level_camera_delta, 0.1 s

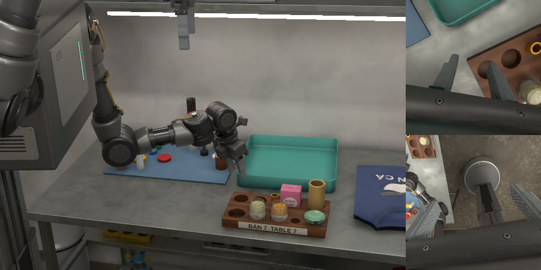R -50 347 1243, 0 100 0, -8 0 -100, 110. L 63 900 1654, 21 97 15, 60 -1 -80, 45. Base. Camera 1004, -2 42 91, 100 5 0

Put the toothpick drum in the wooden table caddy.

R500500500 L458505542500480501497 B500500500
